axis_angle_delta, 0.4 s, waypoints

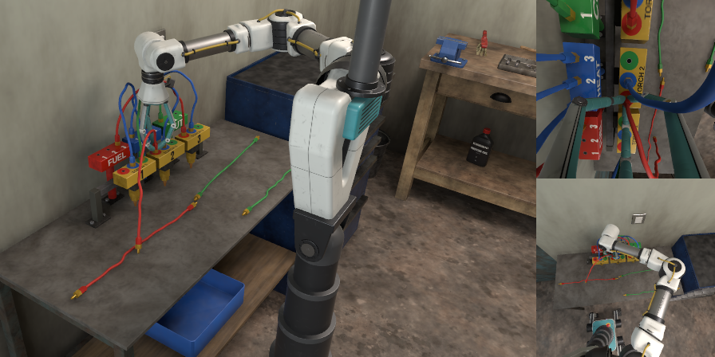R 606 -174 170, 0 0 -100, -89 46 0, 6, tips 0 -6 197, 8 6 198, -10 7 199. Base. Camera -289 877 929, 38 -76 -53, -87 -49 8

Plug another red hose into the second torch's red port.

position: 0.0 0.0 0.2; rotation: -0.83 -0.47 0.29 0.2; gripper: 5.2; thumb: 0.0 3.0 -1.5; index: -4.0 -2.4 -2.4; middle: 4.2 -2.5 -2.5
